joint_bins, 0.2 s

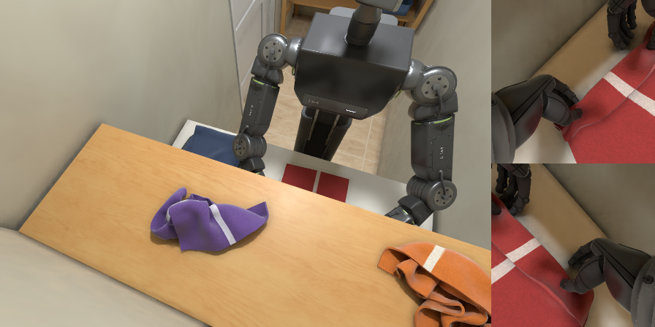R joints 41 7 -59 58 26 -51 35, 576 -7 16, -14 5 -99, 96 24 -12, 29, tips 13 16 105, 18 58 105, 3 58 105, -11 58 103, -23 60 92. L joints 39 30 -63 75 32 -50 44, 557 148 16, -13 -7 -99, -99 9 12, 10, tips 14 -30 103, 17 -52 105, 3 -53 105, -11 -50 102, -23 -51 92. Torso joints 840. Base. Camera 686 -35 1009, -41 -22 -89, -37 93 -6

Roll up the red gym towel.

128 128 128 127 128 128 128 59 128 131 127 128 126 128 128 126 128 128 126 128 128 126 128 128 128 128 128 128 128 128 0 131 110 116 128 138 123 128 134 125 128 129 128 128 129 128 128 128 128 128
